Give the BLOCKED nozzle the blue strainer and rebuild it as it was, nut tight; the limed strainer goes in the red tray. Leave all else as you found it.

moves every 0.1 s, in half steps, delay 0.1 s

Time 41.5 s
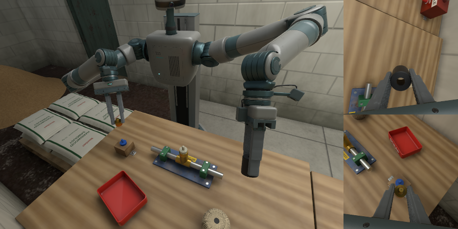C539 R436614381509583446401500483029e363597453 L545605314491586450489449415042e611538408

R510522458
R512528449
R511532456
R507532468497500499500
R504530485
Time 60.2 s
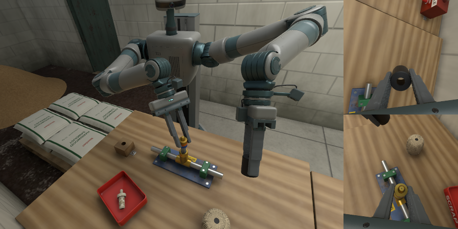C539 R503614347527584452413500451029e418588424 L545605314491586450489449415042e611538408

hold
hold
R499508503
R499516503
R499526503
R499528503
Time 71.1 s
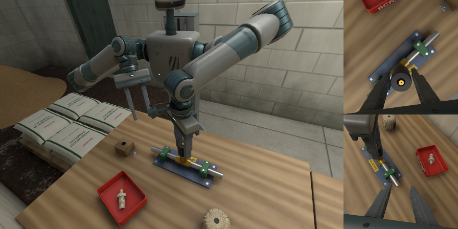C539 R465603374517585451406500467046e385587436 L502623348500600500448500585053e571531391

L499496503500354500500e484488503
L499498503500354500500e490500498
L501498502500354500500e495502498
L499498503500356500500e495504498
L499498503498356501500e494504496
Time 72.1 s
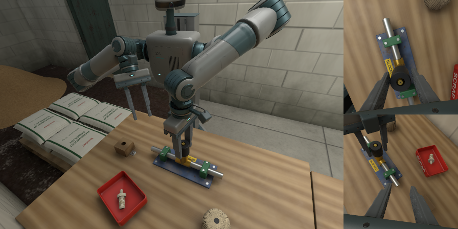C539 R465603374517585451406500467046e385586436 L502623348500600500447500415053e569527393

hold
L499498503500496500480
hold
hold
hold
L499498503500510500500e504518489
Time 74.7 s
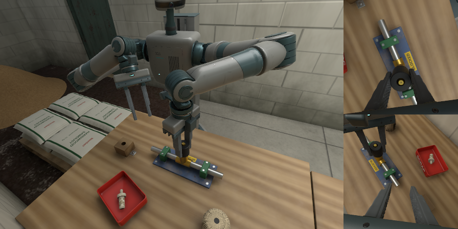C539 R465603374517585451406500467046e385586436 L502624348500600500575500566042e579550384

L500498500500644500500
L500498500500642500500
L500498500500640500500e495502498
L500498500500638500500
L500498500500606500500
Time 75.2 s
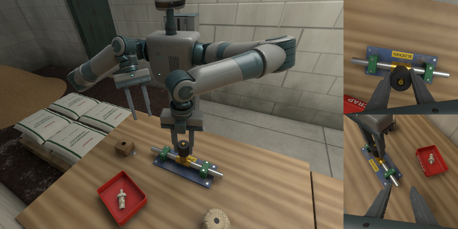C539 R465603374517585451406500467046e385587436 L502624348500600500596500471042e579552384

L498498501500564500500
hold
hold
hold
hold
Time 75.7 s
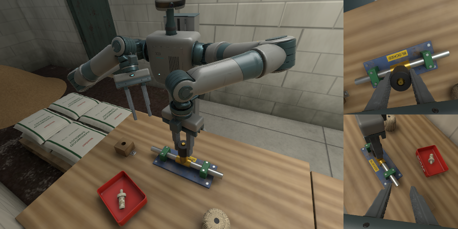C539 R465603374517585451406500467046e385587436 L502624348500600500578500438042e579552384

L499498503
hold
hold
hold
L499498503500500500500
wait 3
L499498503500500500511
hold
L499498503500498500500
L499498503500462500500
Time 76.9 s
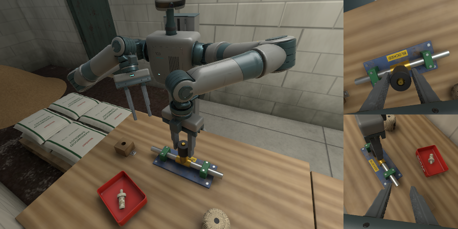C539 R465603374517585451406500467046e385587436 L502624348500600500578500438053e579552384

L499498503500418500500
L498496501498380501500
L499498503498362501500
L499496503500356500500
L499498503500356500500e487476506
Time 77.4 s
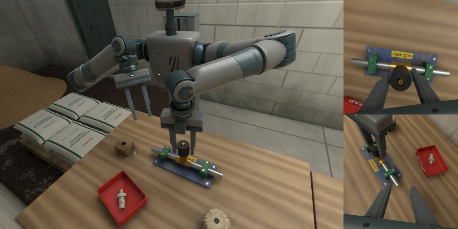C539 R465603374517585451406500467046e385587436 L502624348500600500599500489053e579548385

L499496503500356500500
L499498503500354500500e486480504
L499496503500354500500
L499498503500354500500
L499496503498356501500e484474507
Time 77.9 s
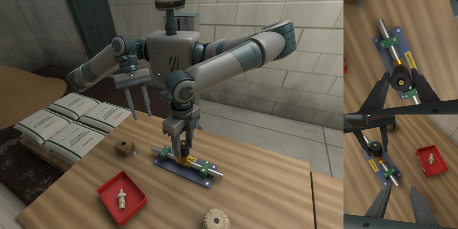C539 R465603374517585451406500467046e385587436 L502624348500600500561500580053e577543387

L499498503498356501500
L499498503498354501500
L501498502500354500500e480472509
L499496503500354500500
L499496503500354500500
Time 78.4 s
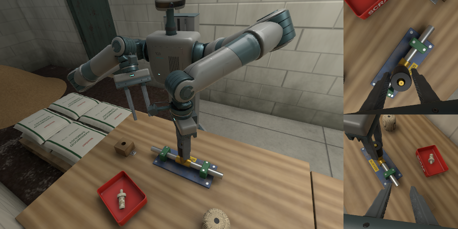C539 R465603374517585451406500467046e385587436 L502624348500600500463500593053e574536389

L499496503500354500500e475468512
L499496503498356501500
L501498502500356500500e477478508
L499498503500356500500e482488504
L499498503500354500500e488498499
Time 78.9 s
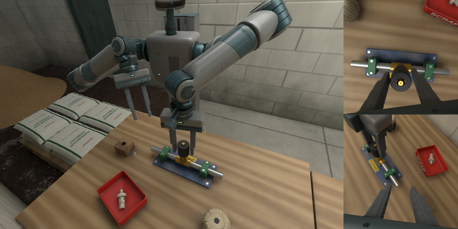C539 R465603374517585451406500467046e385587436 L502624348500600500401500515053e570528393

L499498503499358498500e492502497
L499496503499392498500
L499496503499436498500
Le496506495
L499498503500492500480
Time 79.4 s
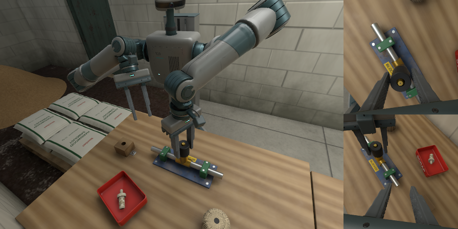C539 R465603374517585451406500467046e385587436 L502624348500600500424500435053e568527393

hold
hold
hold
L499498503498504501500
L499498503500538500500e515532484
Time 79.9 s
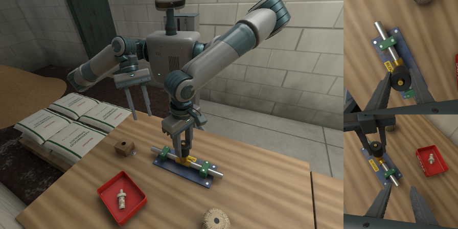C539 R465603374517585451406500467046e385587436 L502624348500600500427500432042e569528393

L499498503500582500500
L499500503500620500500e526554475
L499500503500638500500
L499500503500640500500
L499500503500638500500
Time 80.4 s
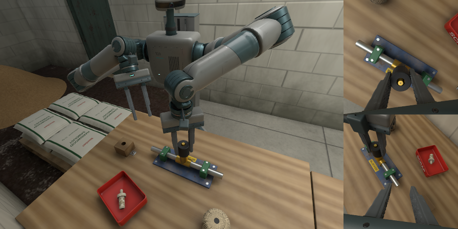C539 R465603374517585451406500467046e385587436 L502624348500600500400500491042e573534390

L499500503500638500500
L499500503500640500500
L499500503500642500500e507534486
L499500503502644499500
L499500503502644499500e506538484
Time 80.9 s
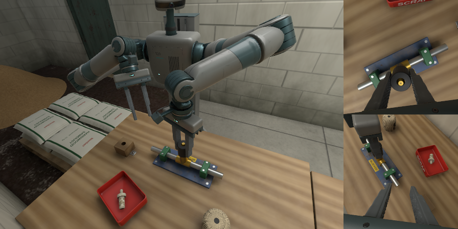C539 R465603374517585451406500467046e385587436 L502624348500600500438500579042e576540388

L499500503500646500500
L501500502500646500500
L501500502499646498500e500532487
L501500502499646498500
L501500502499646498500e499532487
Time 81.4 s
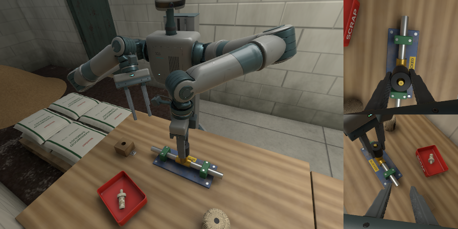C539 R464603374517585451406500467046e385587436 L502624348500600500536500593042e578546386

L501500502499646498500
L500500500499644498500e497528488
L500500500499644498500
L500500500499646498500e495526489
L500500500499644498500
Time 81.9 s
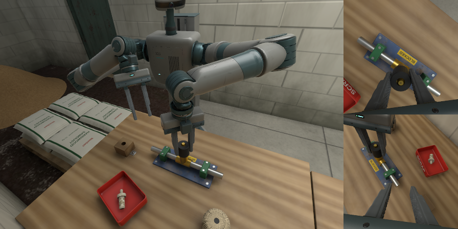C539 R465603374517585451406500467046e385587436 L502624348500600500599500517042e579551384

L500500500499642498500
L500500500499616498500
L500498500497574499500
hold
hold
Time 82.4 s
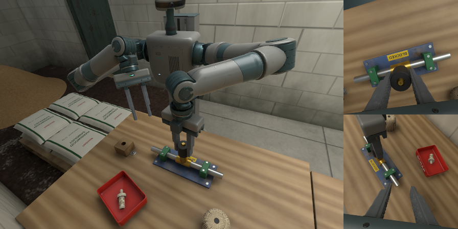C539 R465603374517585451406500467046e385587436 L502625348500600500580500440042e579554383

hold
hold
L498498501497500499511
hold
hold
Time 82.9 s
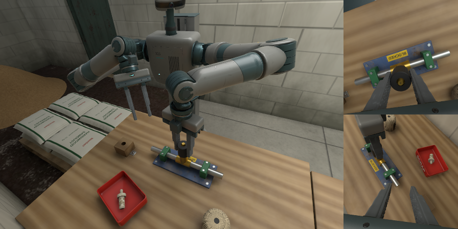C539 R465603374517585451406500467046e385587436 L502625348500600500578500438053e580554383

hold
L499498503500492500500
L499498503500454500500e484458509
L499498503500410500500e479438516
L499496503500374500500
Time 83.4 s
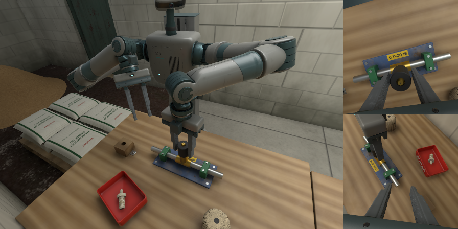C539 R465603374517585451406500467046e385587436 L502625348500600500585500448053e579552384

L499496503500360500500
L501496502500356500500e484468509
L501498502498356501500
L499496503498358501500
L499498503500362500500e486482504
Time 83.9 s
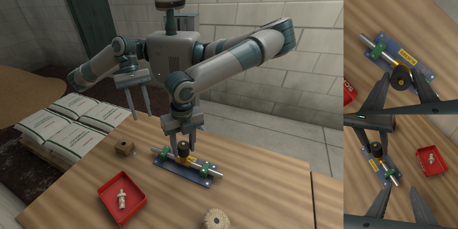C539 R465603374517585451406500467046e385587436 L502625348500600500591500542053e576541387

L499496503500362500500e488488503
L499498503500360500500
L499498503498358501500e484478507
L499496503498356501500
L500496504500356500500
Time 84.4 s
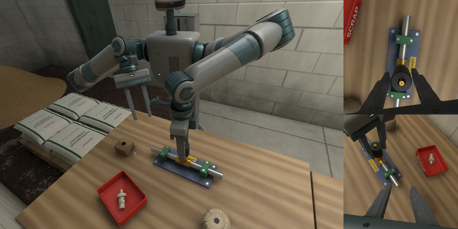C539 R465603374517585451406500467046e385587436 L502625348500600500513500599053e574536389

L499496503500354500500e475468512
L499498503500354500500
L499498503498354501500e476474509
L499498503498356501500e483484506
L501496502500356500500e489494501
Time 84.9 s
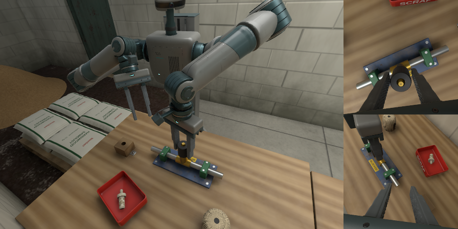C539 R464603374517585451406500467046e385587436 L502625348500600500422500562053e570529392

L501498502500354500500e492502497
L501498502500354500500e494504496
L499498503500354500500e494504496
L499498503500358500500e494504496
L499496503500392500500e494504496
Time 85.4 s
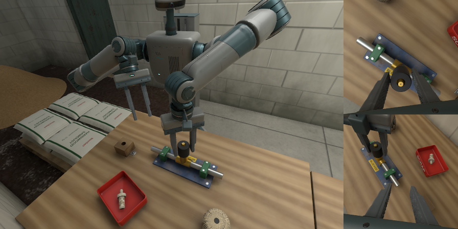C539 R465603374517585451406500467046e385587436 L502625348500600500407500464053e569528393

L499498503499436498500
hold
L499498503499494498460
L499496503500500500460
L499496503500500500460
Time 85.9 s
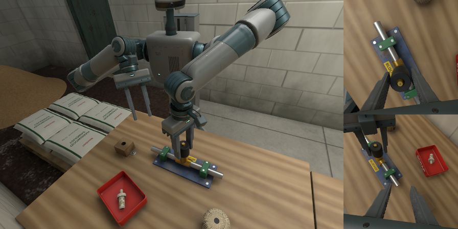C539 R465603374517585451406500467046e385587436 L502625348501600500427500432042e568528393

L499496503500500500490
L497496503500504500490
L497498503500538500490e518536481
L497498503500580500500
L499498503500616500500e528556474
L499498503500634500500
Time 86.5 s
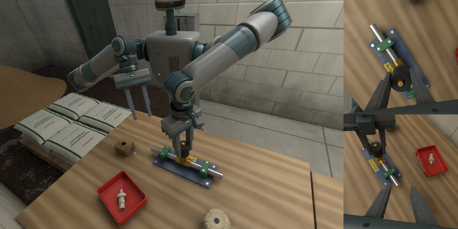C539 R465603374517585451406500467046e385587436 L502625348501600500416500446042e571531391

L499498503500640500500
L499498503500638500500
L499498503500638500500
L499498503500640500500
L499498503502642499500e507532486
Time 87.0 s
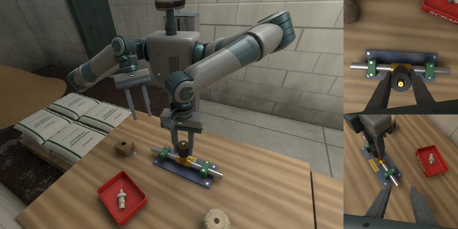C539 R464603374517585451406500467046e385587436 L502625348500600499408500538042e575538388

L499498503502642499500
L499498503500642500500e507536486
L501498502499642498500
L501498502499642498500e503534488
L501498502499642498500
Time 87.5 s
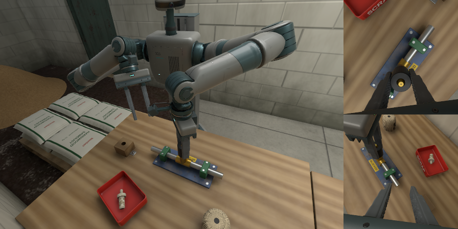C539 R464603374517585451406500467046e385587436 L502625348500600500483500599042e577544386

L501498502499642498500
L501498502499644498500e499526489
L501498502499644498500
L500498500499642498500e499528489
L500498500499634498500e491504495
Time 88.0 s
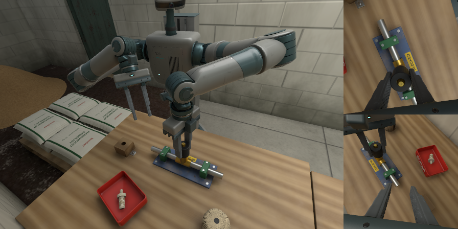C539 R465603374517585451406500467046e385587436 L502625348500600500575500566042e579549385

L500498500499622498500e485474505
L500498500499606498500e482464508
L500498500499590498500
L500496500497580499500
L498496501497576499500
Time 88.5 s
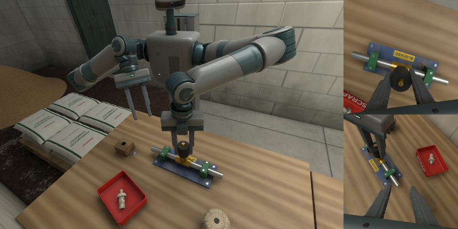C539 R465603374517585451406500467046e385587436 L502625348500600500599500490042e578546386

L500496504500576500500e492492501
L500498504499574498500
L500498504499558498500
hold
hold
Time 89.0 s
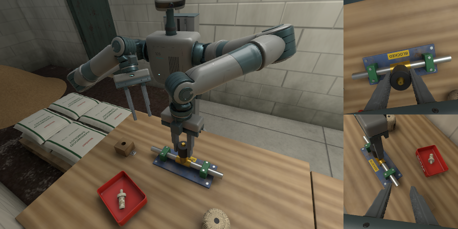C539 R464603374517585451406500467046e385587436 L502625348500600500583500445043e577545386

hold
hold
L501498502500504500523
hold
hold
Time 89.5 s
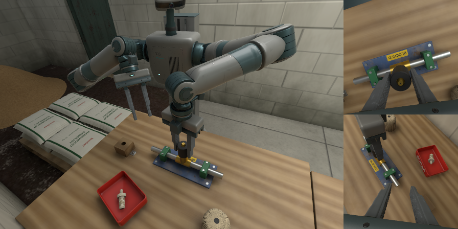C539 R465603374517585451406500467046e385587436 L502625348500600500579500439063e577545386

L499496503
hold
L497482503
L499464503
L499430503
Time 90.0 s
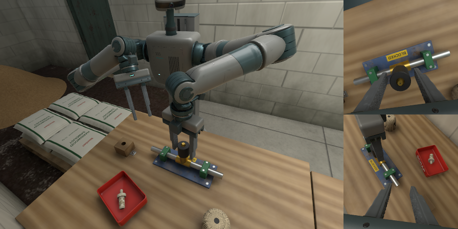C539 R465603374517585451406500467046e385587436 L502625348500600500579500438065e578545386

L502400504
L510388502492500501500
L524394500481500506500e538462531
L538412496469500510500e570476538
L549428493460500514500
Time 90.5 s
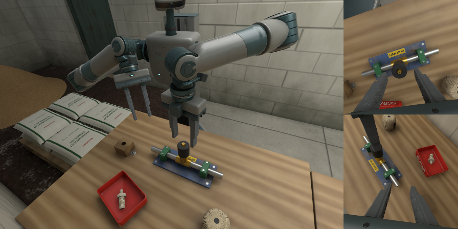C539 R464603374517585451406500467046e385587436 L503607348499600496579499438065e580537391

L554440493456500515500
L554444493456500515500
L546454494463502515500
L534464498472502511500
L520476500481500506500
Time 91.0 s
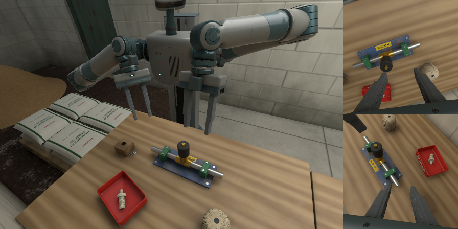C539 R465603374517585451406500467046e385587436 L514594346488594468579489440065e600536401

L509486500
hold
hold
hold
hold
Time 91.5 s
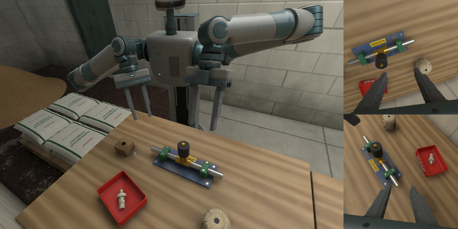C539 R464603374517585451406500467046e384587436 L517592345486590460579486441065e605537404

hold
hold
hold
hold
hold
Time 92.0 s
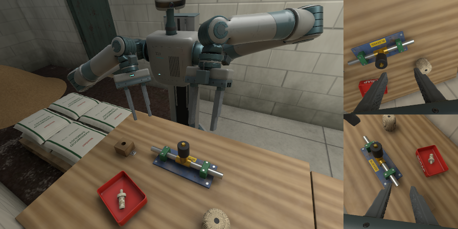C539 R465603374517585451406500467046e385587436 L517592345486591460580486441065e605537404

done
